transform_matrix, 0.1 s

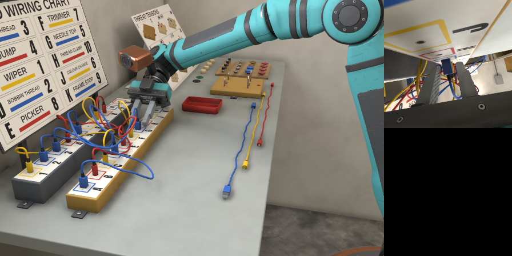R 777 -3 57, -3 86 -50, -100 -3 0, 28. Base. Camera 359 842 455, 28 -87 -41, -95 -31 0
matrix: 0.018 -0.999 -0.029 0.777 -0.502 -0.035 0.864 -0.003 -0.864 -0.001 -0.503 0.057; gripper: 0.028
base: 0.000 0.000 0.000

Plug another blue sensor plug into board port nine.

matrix: 0.018 -0.999 -0.029 0.777 -0.501 -0.034 0.865 -0.010 -0.865 -0.001 -0.501 0.062
